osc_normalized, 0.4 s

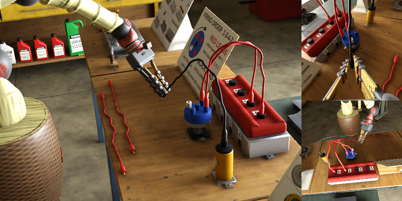R 613 89 143, 42 -48 -77, -83 -54 -13, 15. Camera 213 -1482 951, 19 86 -47, 97 -25 -6

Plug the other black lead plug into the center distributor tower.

[0.094, -0.207, 0.199, -0.552, -0.272, 0.139, 1.00]
